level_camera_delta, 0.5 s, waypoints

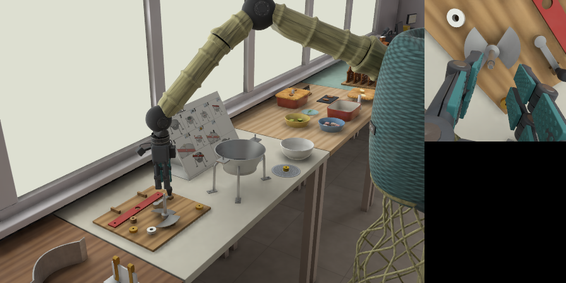R -183 748 1380, 1 100 0, 1 0 100, 40. Base. Camera 916, -1 40 92, 100 2 0

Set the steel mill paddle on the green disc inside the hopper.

R499584494500499501500 B500500500
